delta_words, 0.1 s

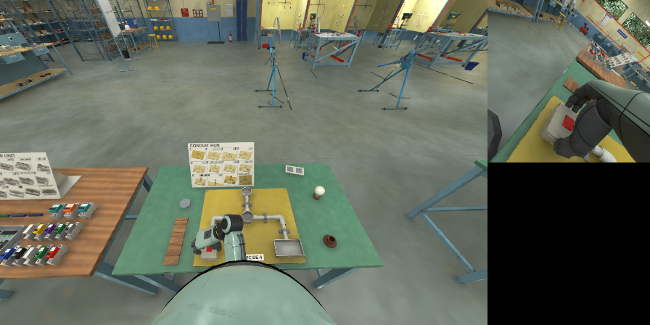R -168 846 259, 0 100 1, -100 0 -4, 69, tips 20 10 149, 30 99 150, 8 99 150, -13 51 67. Base. Head 0 45. Camera 891, 0 71 71, 100 0 0

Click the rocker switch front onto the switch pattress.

R down 1 tipaway 0 open 1t500499500i500501500m500501500r500499500 B500500500
